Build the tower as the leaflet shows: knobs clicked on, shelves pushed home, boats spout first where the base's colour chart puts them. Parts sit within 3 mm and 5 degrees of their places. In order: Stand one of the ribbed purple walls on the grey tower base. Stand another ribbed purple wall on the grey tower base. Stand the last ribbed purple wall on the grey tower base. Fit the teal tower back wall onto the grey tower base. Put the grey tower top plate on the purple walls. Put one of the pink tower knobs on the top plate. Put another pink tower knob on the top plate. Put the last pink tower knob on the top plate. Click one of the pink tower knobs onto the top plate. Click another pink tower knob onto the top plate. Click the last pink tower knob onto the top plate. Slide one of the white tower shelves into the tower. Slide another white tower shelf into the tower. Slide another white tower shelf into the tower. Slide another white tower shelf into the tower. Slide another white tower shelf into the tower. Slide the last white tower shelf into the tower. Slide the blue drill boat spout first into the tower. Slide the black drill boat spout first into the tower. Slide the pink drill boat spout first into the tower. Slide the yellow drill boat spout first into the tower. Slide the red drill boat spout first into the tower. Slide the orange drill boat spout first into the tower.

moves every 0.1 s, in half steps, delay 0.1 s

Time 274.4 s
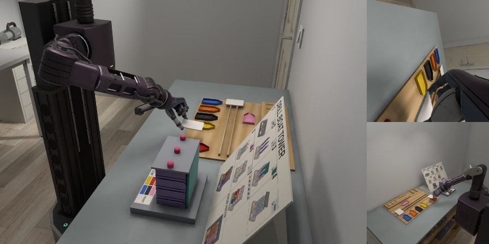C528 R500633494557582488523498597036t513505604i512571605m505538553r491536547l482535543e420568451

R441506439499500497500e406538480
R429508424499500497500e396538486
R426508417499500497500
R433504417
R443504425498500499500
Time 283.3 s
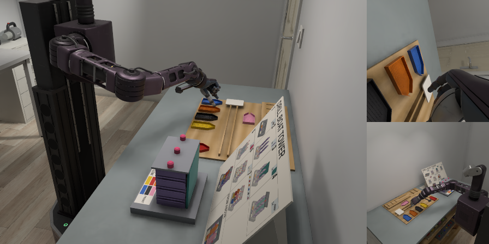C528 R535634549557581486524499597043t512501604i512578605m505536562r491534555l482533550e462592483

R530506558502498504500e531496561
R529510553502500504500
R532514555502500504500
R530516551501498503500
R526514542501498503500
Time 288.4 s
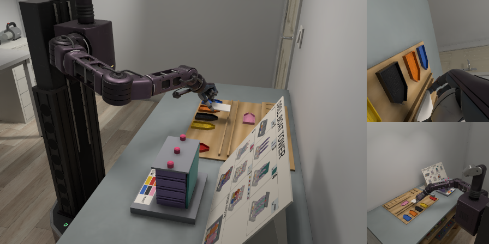C528 R529632530556582492518498598036t513506605i513572605m505538553r492535548l482535543e451591469

R470498446498498499500
R471498447500498500500
R477496458500498500500
R486496477
hold
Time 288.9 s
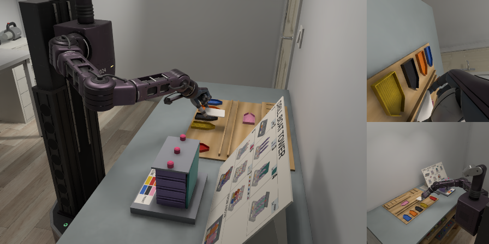C528 R522632517557582493516498599036t513506605i513572605m505538553r492535548l482535543e441591461

hold
hold
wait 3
R500500504
hold
hold
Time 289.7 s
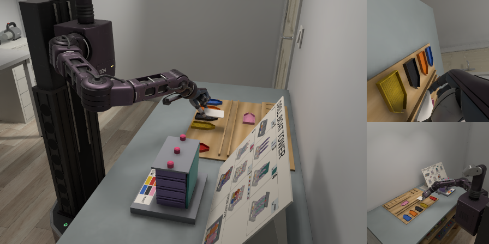C528 R522631516557582493516498599036t513506605i513572605m505538553r492535548l482535543e440591460

hold
B500498495
B501492480
B501486462
B501482451
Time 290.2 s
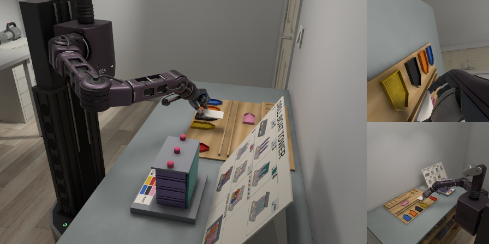C528 R520632513557582491518499598036t513506605i513572605m505538553r492535548l482535543e437591458

B501481449
B501484459
B500491478
hold
hold
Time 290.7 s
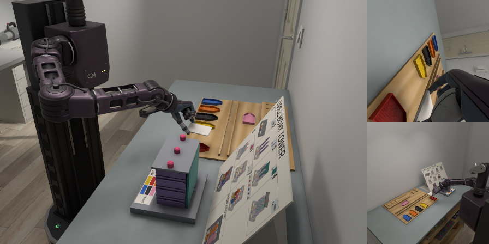C528 R507632486555582483532498595036t513506605i513572605m505538553r492535548l482535543e417591446

hold
hold
hold
R499498502
hold
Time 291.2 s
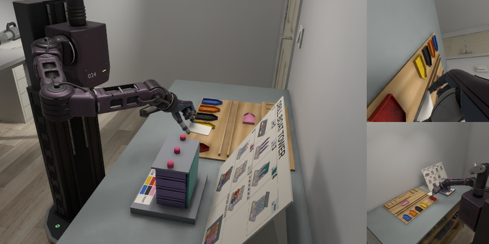C528 R507632487555582483532498595036t513506605i513572605m505538553r492535548l482535543e417591446

hold
hold
R477496484
R454494465499498497500
R436492447
R431492444499496497500
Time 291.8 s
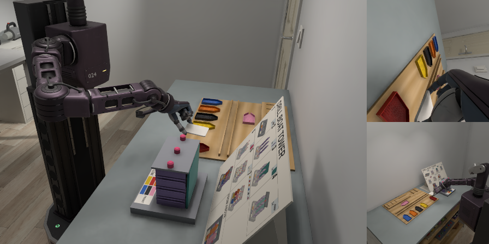C528 R503631483556581483532498595036t513506605i513572605m505538553r492535548l482535543e412591444

R440492452
R452494464498498499500
R450492460498498499500
R441488450498496499500
R443488451499496497500e435488495
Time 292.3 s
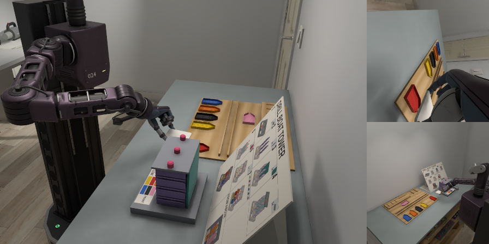C528 R488629470558580484529498596036t513506605i513572605m505538553r492535548l482535543e394591440

R455488459
R458488453498498499500
R457488443498498499500
R461488441499498497500
R469490444499496497500
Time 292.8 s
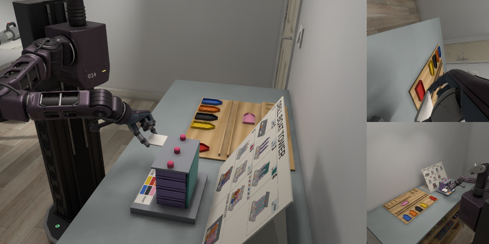C528 R475626457560579485527498596036t513506605i513572605m505538553r492535548l482535543e379589439

R479490443
R485490440498498499500
R492492441498498499500
R496494449498498499500
R499496471
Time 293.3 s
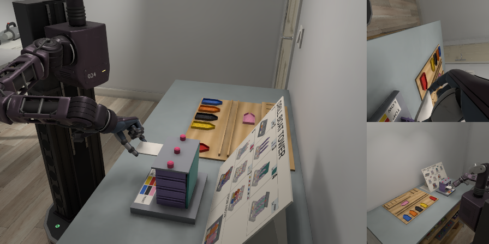C528 R470624441562577486524498597036t513506605i513572605m505538553r492535548l482535543e376589440

hold
hold
hold
hold
hold
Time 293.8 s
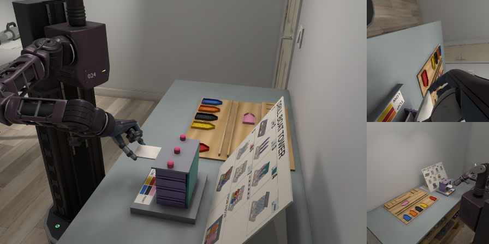C528 R470623437562577486524499597036t513506605i513572605m505538553r492535548l482535543e377589439

R510498499
R516498496498502499500
R521500496e518494497
R521500496e517498499
R520498498e520498498
R521500496e522502499
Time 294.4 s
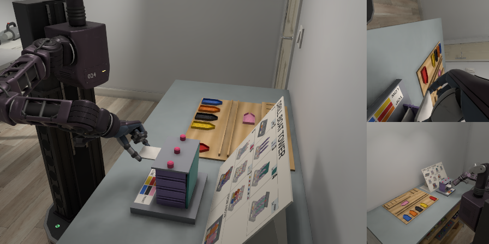C528 R474623436562577485525499597036t513506605i513572605m505538553r492535548l482535543e380588439

R524498496498500496500
R525500497498500492500
R523500497497500486500
R518500497495502485500
R515500498495502485500
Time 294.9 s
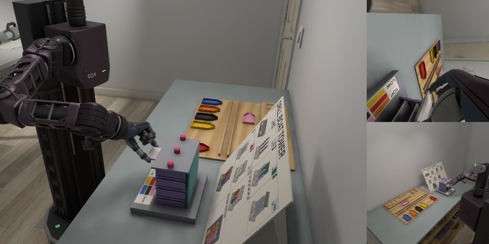C528 R480623434566573484524499597036t513506605i513572605m505538553r492535548l482535543e385590439

R514500499496500484500
R515500498496500484500
R515500498496500484500
R514500499496500484500
R513500501497500486500t501509500i500491500r500501499
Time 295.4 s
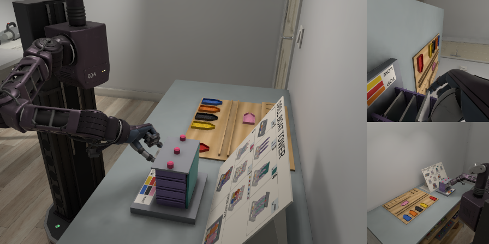C528 R484623433576563481525499597036t513506605i513572605m505538553r492535548l482535543e385593440

R509500501t500503500i500497500r500500499
Rt500499500i500501500r500499500
Rt500497500i500503500r500500501
Rt500497500i500503500
hold
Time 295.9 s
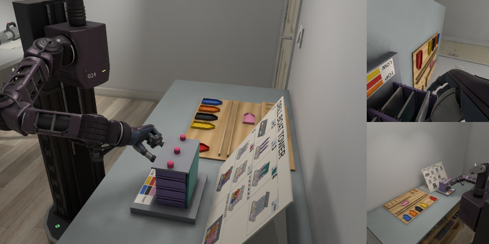C528 R486623432579558481525499597039t513504605i513574605m505538553r492535547l482535543e386595440

R496498502498500499500i500502500m500499503r500499502l500500501
R481498505m500500505r500498503l501498504
R463498503497500501500m500500505r500499502l500499503
R461498490497508501500m500500505r500499505l500499504
R475500475500514500500m500499504l500499503
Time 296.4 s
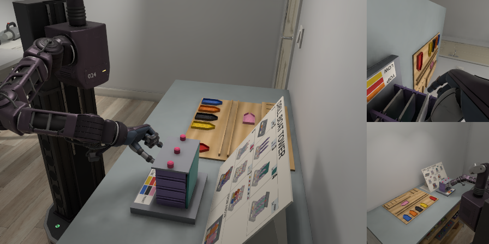C528 R483623432579557480525500597042t513502605i513577605m505537558r492534550l482534546e381594440

R501500475500512500500l501499503
R520500482500508500500m500500502r500500502
R527498491l500500501
R522498495l500500501
R513498498
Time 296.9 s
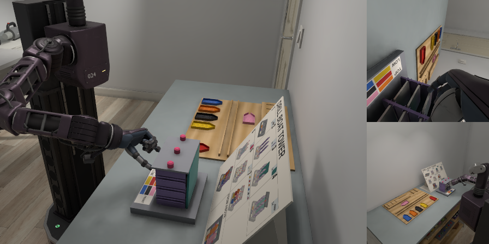C528 R483624427577557473533500594042t513502605i513577605m505536562r492533555l482533549e382594440

hold
hold
hold
R479500515e475486499
R461500533t500503500i500497500e453482500
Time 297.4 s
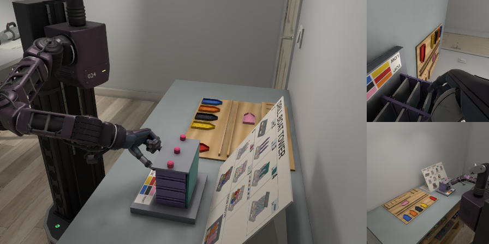C528 R484624427577557473533500594042t513502605i513577605m505537562r492534555l482533550e383595440

R466500556i500495500m500500499e451488503
R485502575501498503500i500497500m499500500
R499504574t500503500i500496500m499500500
R508506564t500501500i500501500
R514508569502498501500m501500500
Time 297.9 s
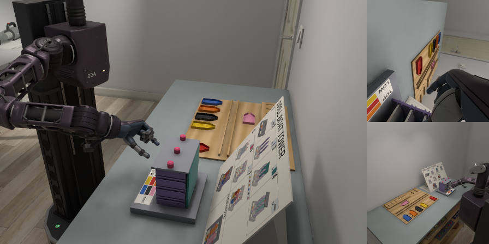C528 R479625442577558473533500595036t513506605i513572605m505537562r492534555l482533550e374591440

R521508588t500499500m501500500
R530510605501496503500
R534510610e548494494
R534510605501498503500
R532508594501498503500
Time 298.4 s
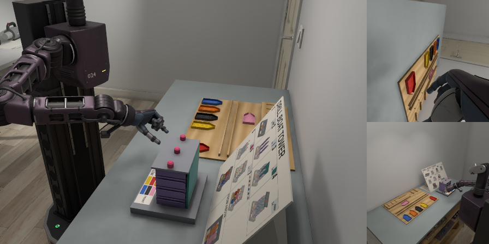C528 R485627466577559475531500595037t513505605i513574605m505537562r492534555l482533550e381591439

R526506577
R520504564
R523504570502498501500
R530506586
R534506602501498503500
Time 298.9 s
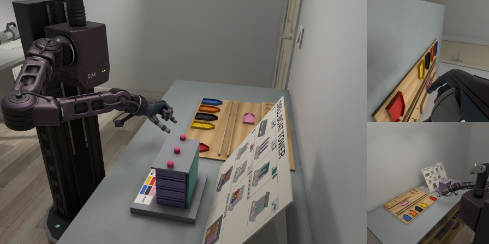C528 R492629485576561477529500596037t513505605i513574605m505537562r492534555l482533550e394595440

R534504610501498503500
R533502611501498503500
R531502606
R526502588500498500500
R518502570500498500500
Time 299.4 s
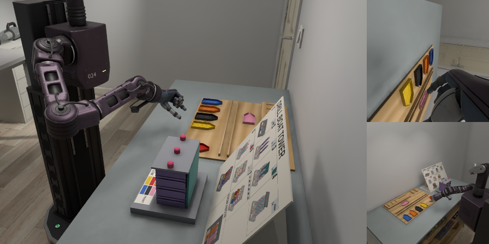C528 R500630513575563478528500596037t513505605i513574605m505537562r492534555l482533550e416607450

R516502566501498503500
R518502574
R525504593501498503500
R529506607
R531508615501498503500
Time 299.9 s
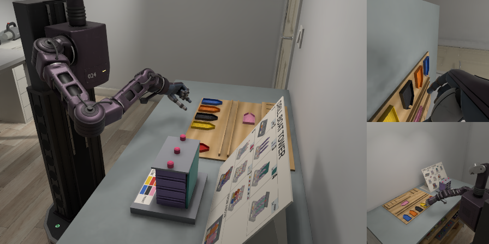C528 R506631533574564480526500596037t513505605i513574605m505537562r492534555l482533550e431613462

R528510611501496503500
R525512597
R522512579
R520512566500498500500e530498554
R521514562e533480546
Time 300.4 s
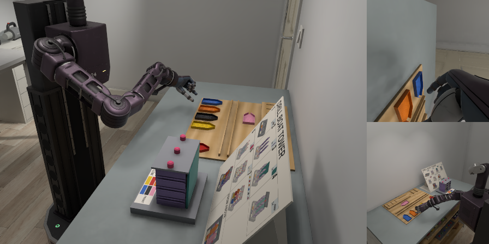C528 R512634558573566481525500597037t513505605i513574605m505537562r492534555l482533550e446617483

R527520571502498501500e533484558
R533526581501498503500
R530524574
R522518556
R511510528
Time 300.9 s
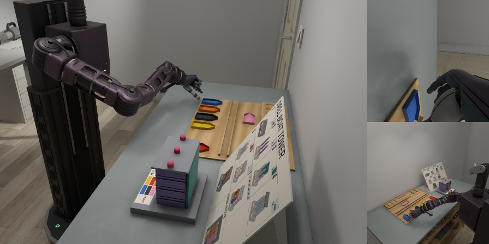C528 R520640576572567482523501597037t513505605i513574605m505537562r492534555l482533550e453614500

R502504508
hold
hold
hold
hold
R505514499502498501500
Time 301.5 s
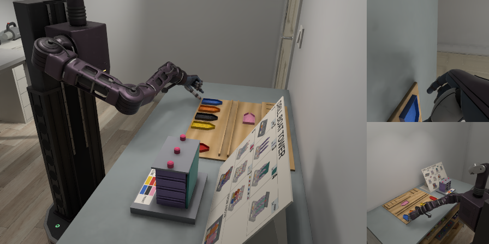C528 R520641578573567483523500597037t513505605i513574605m505537562r492534555l482533550e454615504

R512528496
R515532495
R511526497
R504516500
hold
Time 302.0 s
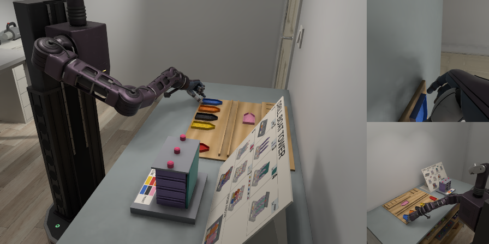C528 R523646577572567484522500597037t513505605i513574605m505537562r492534555l482533550e453617505

R500500500
Rt500505500i500495500
Rt500509500
Rt500503500i500495500
Rt500503500i500495500
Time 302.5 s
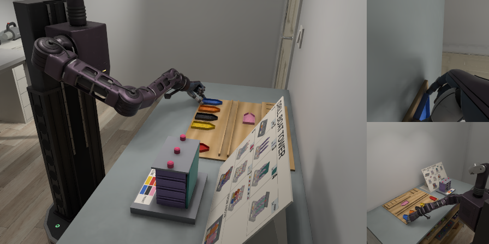C528 R523647577572567484522500597030t513511605i513569605m505537562r492534555l482533550e453617505

Rt500503500
Rt500498500i499500500
Rt500503500i500496500
Rt501508499i501491499m500500498r500500498l500500498
Rt500512498i501488498m500500497l501500498
Rr500500497l501500498
Rt501513498i501487498m500500497l501500498
Rr500500498l500500498
Rm500500497r500500498l500500498
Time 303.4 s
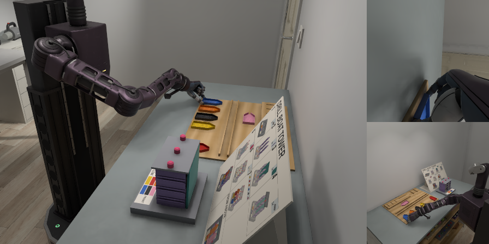C528 R523647577572567484522500597027t513511604i513565605m505537558r492533552l483533547e453617505

Rr500500498l500500498
hold
R498496499m500500498r500500498l500501498
R496480495
R493462484
R483456462m500501498r499501499l500501499
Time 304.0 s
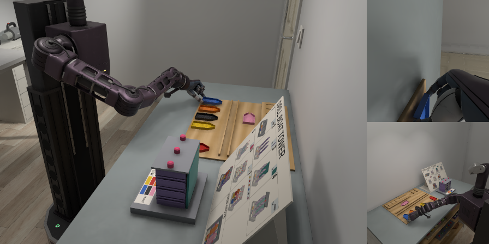C528 R523644576572567484522500598027t513512604i513565605m506537555r492533549l482534544e453616504

R477458442499500497500
R475472440
R479484445e485488444
R477492437r500501499e480482434
R472496420498500499500e467484419
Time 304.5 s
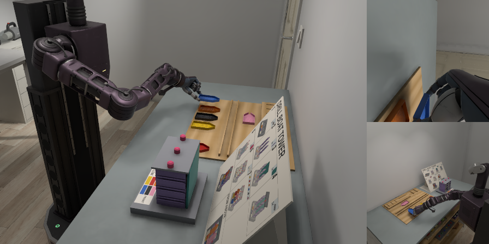C528 R518637562573566484522500598027t513512604i513565605m506538553r491534548l482535543e451613490

R463500403e452492410
R460504396499500497500e440494410
R462504404
R466506418
R471506436
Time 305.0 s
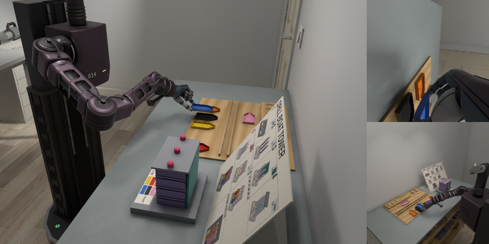C528 R509637537575565483522500598027t513512604i513565605m506538553r492535547l482535543e438610468

R473504444498502499500
R468504434
R459504417
R452502405499500497500
R448500400
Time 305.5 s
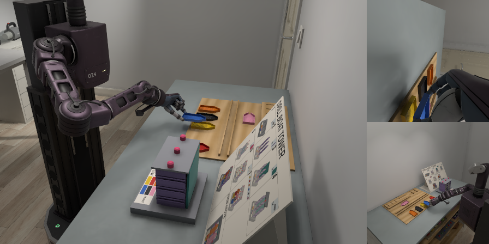C528 R500638518575564483523500597027t513512604i513565605m506538553r492535547l482535543e423607454

R447498399
R447498402498500499500
R455498416
R461498429
R468496441500500500500
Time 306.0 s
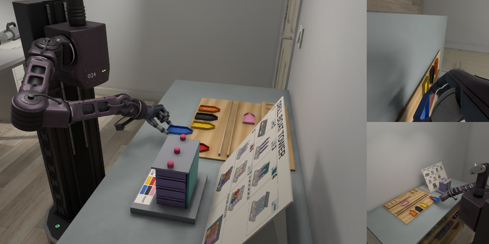C528 R487638493576562482523500597027t513512604i513565605m506538553r492535547l482535543e399596441

R471496447e462440489
R474496451e470434491
R473496453498500499500
R475496452
R476494448e507396507
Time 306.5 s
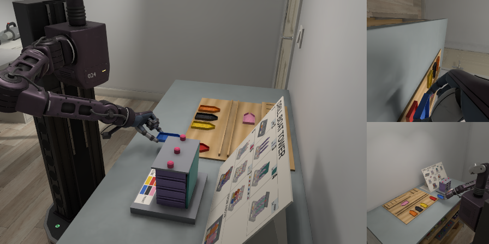C528 R479637479577561483522499597027t513512604i513565605m506538553r492535547l482535543e389581438

R474494442498502499500e489434507
R470498449e464482501
R471496447e453506500
R468496438500500500500e443512501
R461494418e440516503
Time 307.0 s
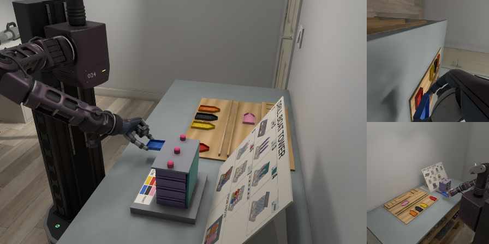C528 R473635464578560482523499597027t513512604i513565605m506538553r492535547l482535543e384568439

R460494408e439518505
R463496414497500501500e450522505
R472498427e467524504
R481500439498500499500
R487502436
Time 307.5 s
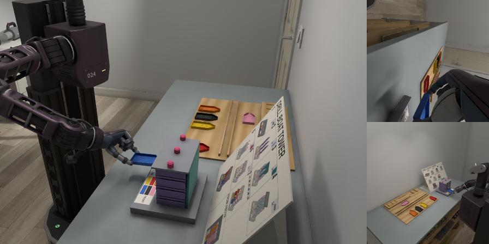C528 R464634443578560482522500597027t513512604i513565605m506538553r492535547l482535543e371573440

R490504421e505526496
R492506418498502499500e512528496
R493508428e515526495
R498502454499500497500e515518495
R500500481
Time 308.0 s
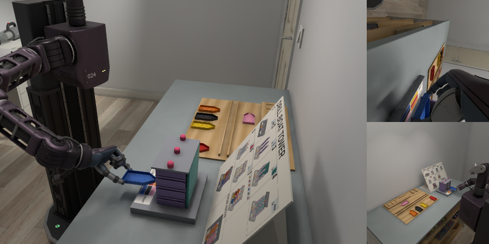C528 R462636424578559482523500597027t513512604i513565605m506538553r492535547l482535543e373578440

hold
hold
hold
hold
R510500499501498505500
R522500495504496509500
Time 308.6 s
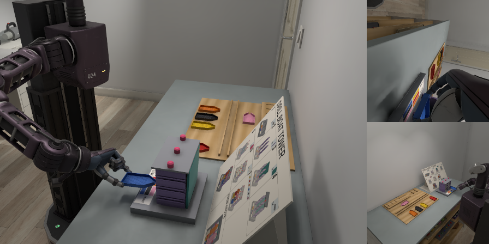C528 R462636422579559482522500597027t513512604i513565605m506538553r492535547l482535543e374580439

R540500492502496508500
R550500491
R556500489
R555500487
R551500489
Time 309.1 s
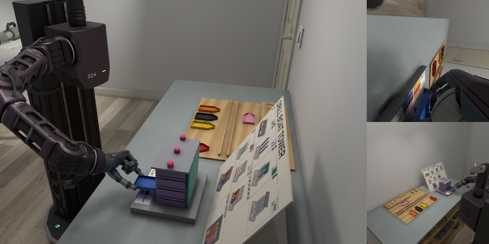C528 R472636420576563485520499598027t513512604i513565605m506538553r492535547l482535543e387580438

R545500492499500502500
R534500495501500503500
R523500497501500503500t500510499i501490499r500501500
R512500500t500503500i500497500
Rt500499500i500501500r500499500
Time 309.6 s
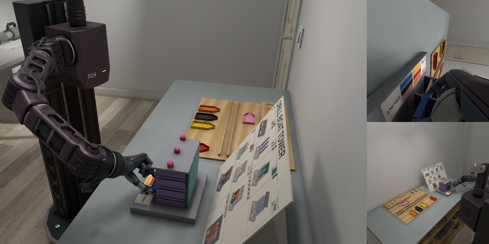C528 R482637417575564485520499598027t513512604i513565605m506538553r492535547l482535543e399582440

Rt500497500i500503500r500499500
Rt500496500i500503500
Rt500497500
Rt500499500i500502500m500499503r500500502l500499502
Rm500499506r500501504l500499504
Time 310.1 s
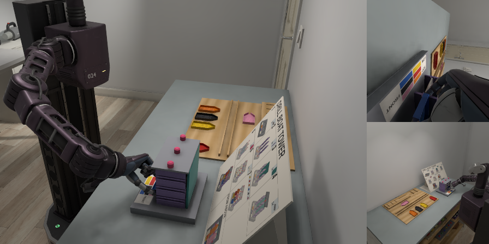C528 R483637417575564485520499598033t513507604i512569605m506538553r492535548l482535543e400582440

Rm500499506r500499505l500499504
Rm500500505r500500502
Rm500500504r500500502
Rr500500502l500500501
hold
R496498502r500500502l500500501
